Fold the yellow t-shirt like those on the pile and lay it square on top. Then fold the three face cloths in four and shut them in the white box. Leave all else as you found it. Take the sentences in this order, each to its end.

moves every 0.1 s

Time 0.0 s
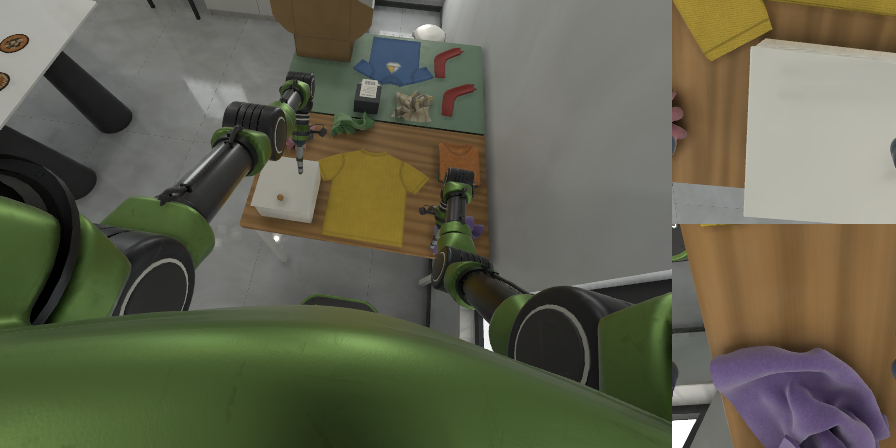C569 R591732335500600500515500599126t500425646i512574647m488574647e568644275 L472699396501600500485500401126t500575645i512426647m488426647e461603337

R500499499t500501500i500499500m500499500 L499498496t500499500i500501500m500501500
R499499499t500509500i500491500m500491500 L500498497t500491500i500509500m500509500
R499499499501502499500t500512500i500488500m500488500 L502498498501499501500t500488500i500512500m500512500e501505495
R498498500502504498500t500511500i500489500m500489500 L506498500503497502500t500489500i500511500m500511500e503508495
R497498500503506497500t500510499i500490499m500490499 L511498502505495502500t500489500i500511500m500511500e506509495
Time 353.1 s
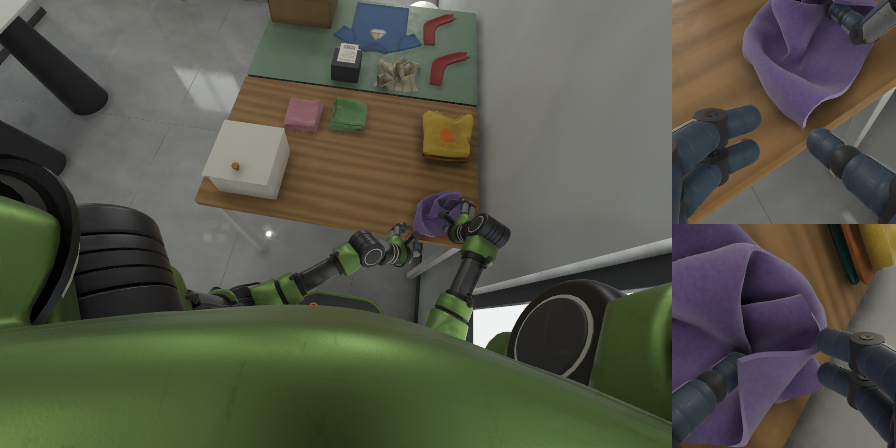C568 R599702342524559577544422546038t500472646i512527647m488527647e549651233 L557698319550562561567516428027t500522645i512478646m488478647e441652257

R497498498t500506500i500494500m500494500
R497498498t500506500i500494500m500494500
R497497498t500506500i500494500m500494500
R497497497t500506500i500494500m500494500
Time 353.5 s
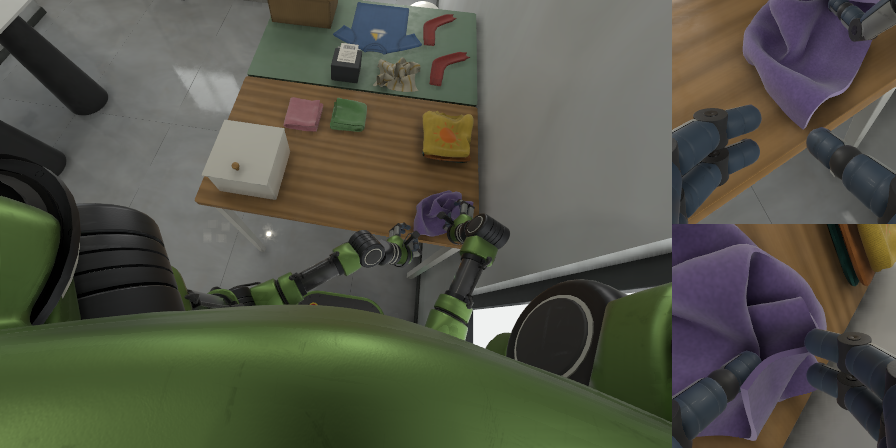C568 R598701341524559577544422546024t500479646i512520647m488520647e548651232 L557698319550562561567516428027t500522645i512478646m488478647e441652257

Rt500506500i500494500m500494500
R497498497t500506500i500494500m500494500
Rt500506500i500494500m500494500
R497498498t500506500i500494500m500494500
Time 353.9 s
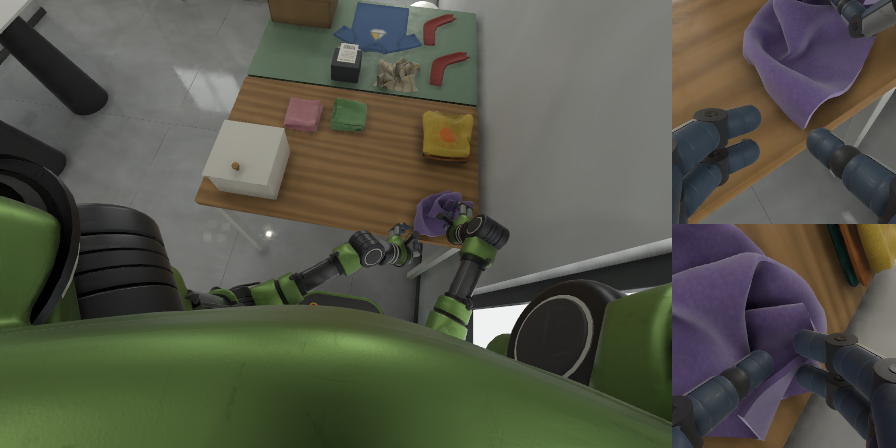C568 R597701341524559577544422546011t500486646i512513647m488513647e548651231 L557698319550562561567516428027t500522645i512478646m488478647e441652257

R498498498t500506500i500494500m500494500
R498499497t500506500i500494500m500494500
R498500497t500506500i500494500m500494500
R498501497t500506499i500494499m500494499
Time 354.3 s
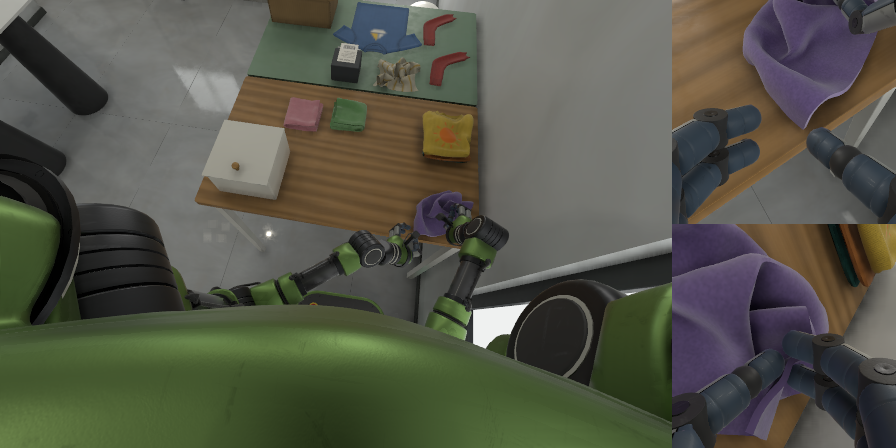C568 R597701340524559577544422546000t500492646i512507647m488508648e547651231 L557698319550562561567516428027t500522645i512478646m488478647e441652257

R497502498t500506499i500494499m500493499
R497503498t500503499i500498499m500497499
R497503498t500513493i500491495m500488494
R498502497t500524485i500482490m500478488
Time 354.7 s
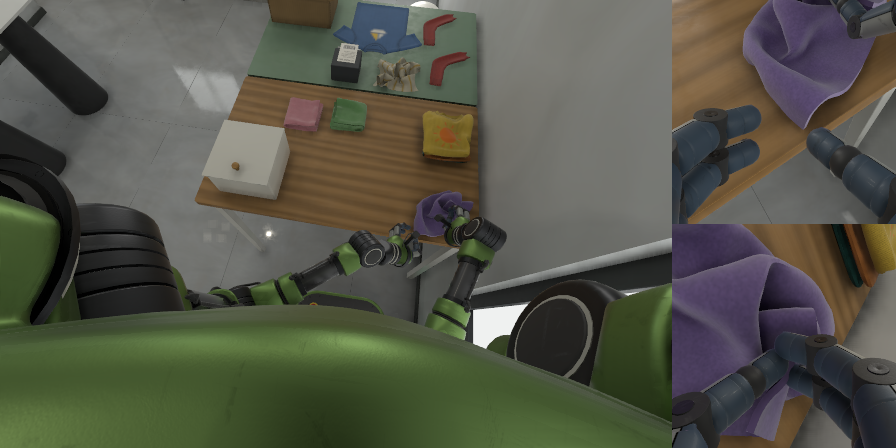C568 R596702340524559577544422546000t500495645i512502645m488506647e547651230 L557698319550562561567516428027t500522645i512478646m488478647e442652257

Rt500531478i500476486m500472484
Rt500529480
Ri500480488
hold
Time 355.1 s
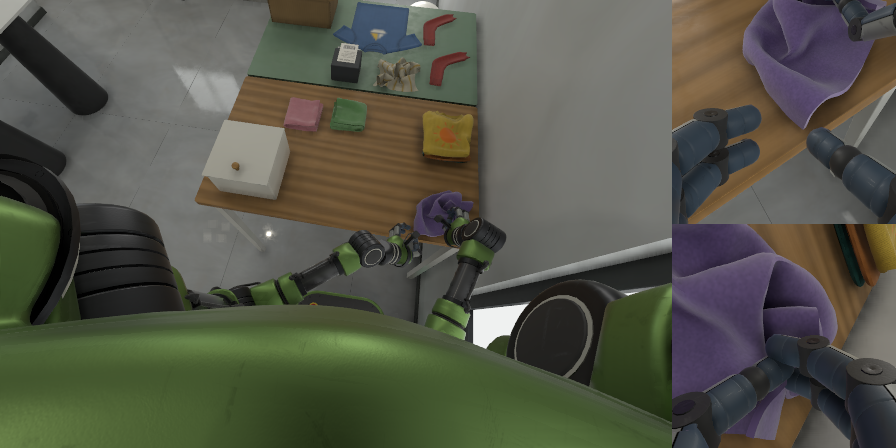C568 R596702339524559577544422546000t500497644i512498644m488505647e547651230 L557698319550562561567516428027t500522645i512478646m488478647e442652257

Ri500482489
hold
R499500499
Rt500526482
Lt500502500i500498500m500498500
L500500499t500504500i500497500m500497500
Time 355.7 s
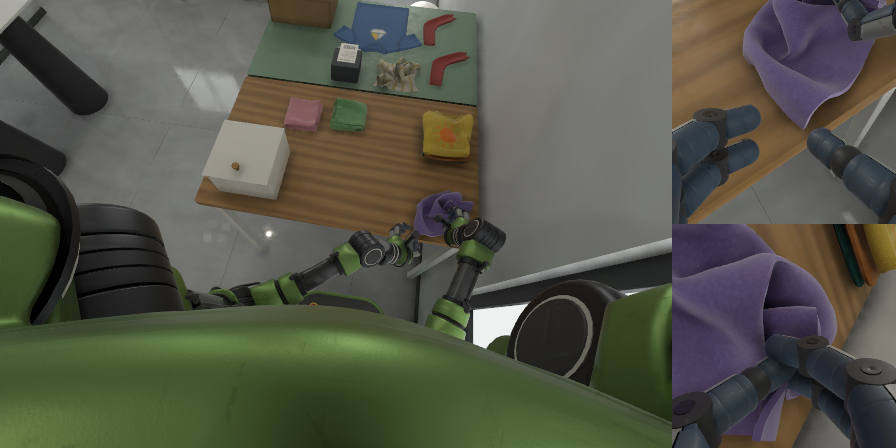C568 R596702339524559577544422546000t500498643i512498644m488505647e547651230 L557698319550562561567516428029t500523645i512477646m488477647e442652257

L500502499501500500500
L501505499502499499500
L502509499502498498500
L504512500502498497500
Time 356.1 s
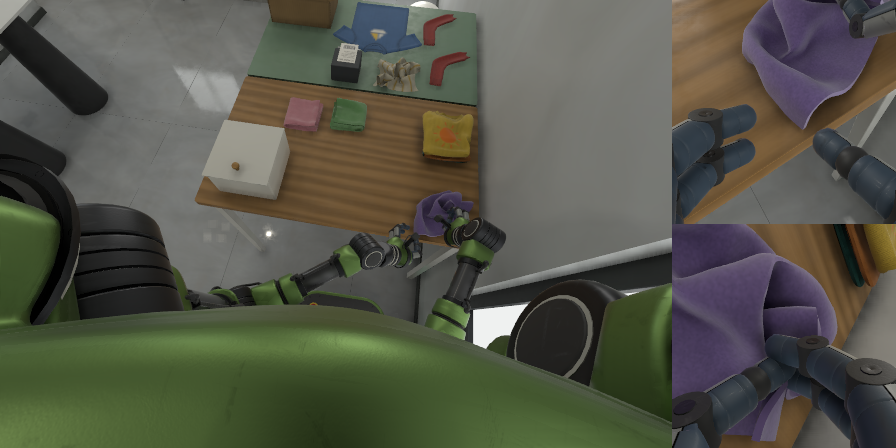C568 R596702339524559577544422546000t500498643i512498644m488505647e547651230 L558701319550560563569517429034t500526645i512475647m488475647e442652257

L506515501503498497500
L507516503504497496500
L507516504504497496500
L506514505503497496500
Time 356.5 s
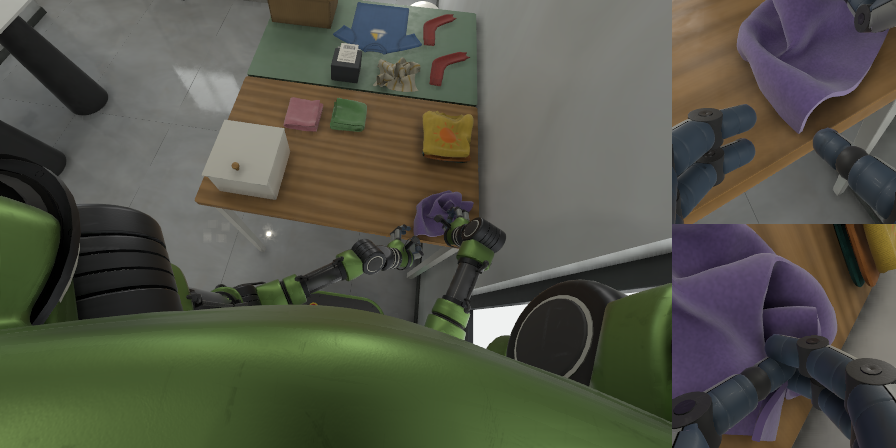C568 R596702339524559577544422546000t500498643i512498644m488505647e547651230 L560706321550555567572517432034t500526645i512475647m488475647e444652258

L507512506
L508509509502499498500
L508508512
L506505514
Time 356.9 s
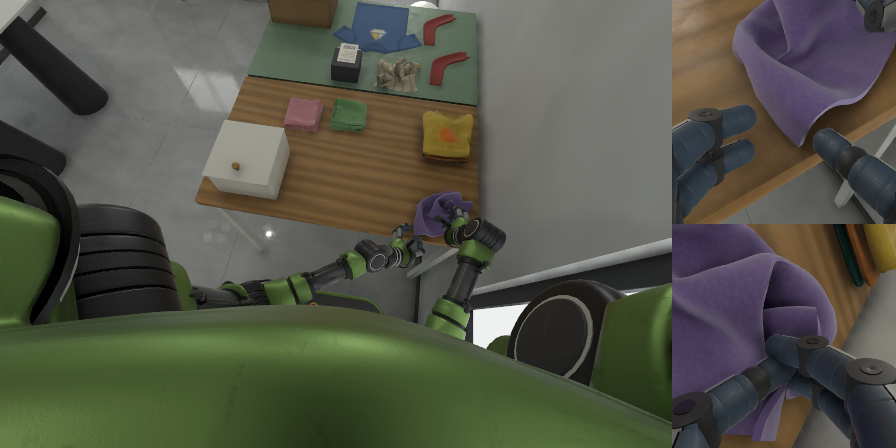C568 R596702339524559577544422546000t500498643i512498644m488505647e547651230 L563710325550553569573516434034t500526645i512475647m488475647e448652260

L504503516
L502501515
L502500513
L501500509
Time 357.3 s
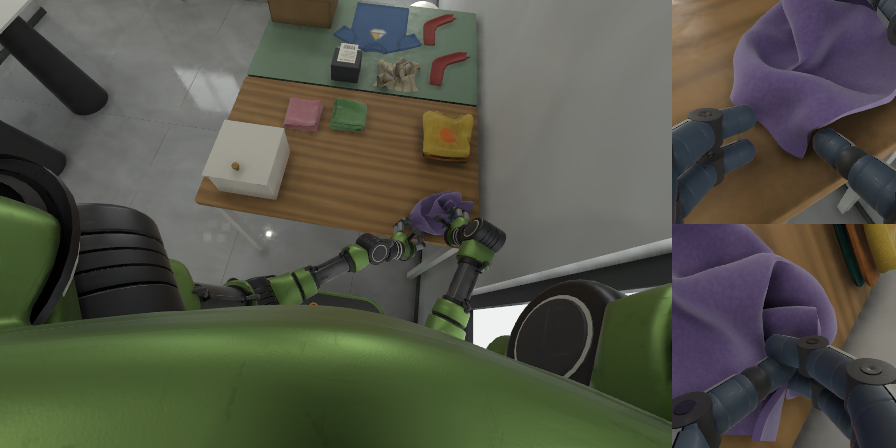C568 R596702339524559577544422546000t500498643i512498644m488505647e547651230 L564711330550553568573516434034t500526645i512475647m488475647e451652262

L500499506
L500499503
L500499501
hold
hold
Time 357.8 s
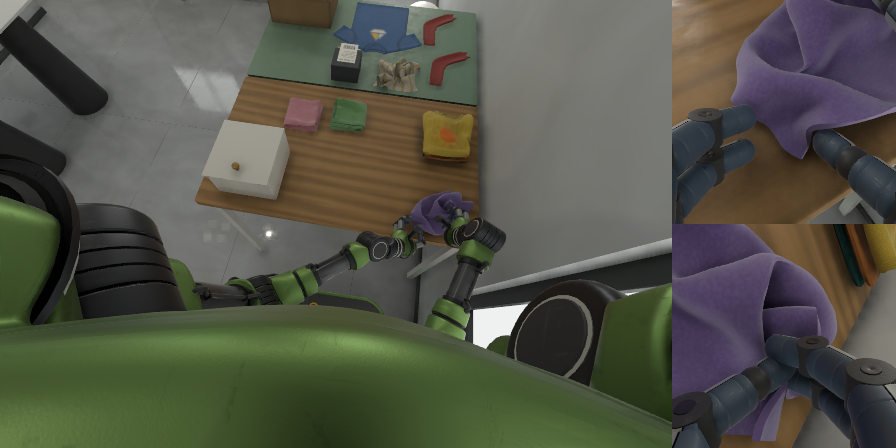C568 R596702339524559577544422546000t500498643i512498644m488505647e547651230 L564710331550553569573516434034t500526645i512475647m488475647e452652263

Lt500499500i500501500m500502500
Lt500496500i500505500m500505500
hold
Lt500496500i500505500m500505500
Lt500496500i500505500m500505500
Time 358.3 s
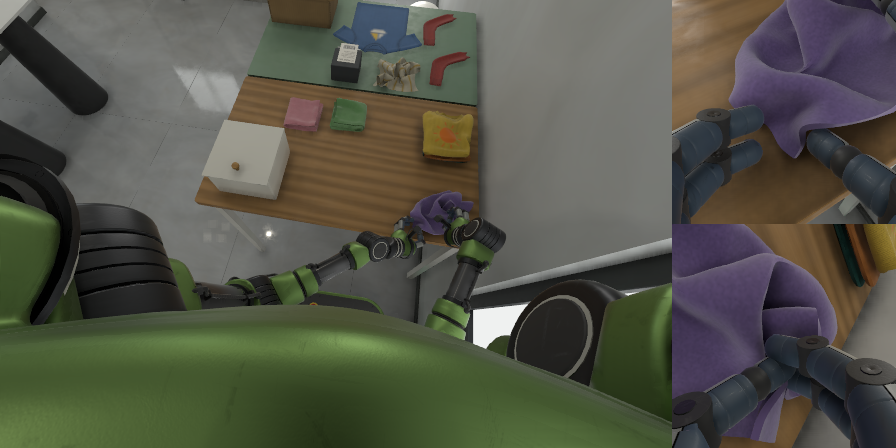C568 R596702339524559577544422546000t500498643i512498644m488505647e547651230 L564710331550553569573516434025t500522645i512480647m488480647e452652263

Lt500496500i500505500m500505500
Lt500496500i500505500m500505500
Lt500496500i500505500m500505500
Lt500496500i500505500m500505500
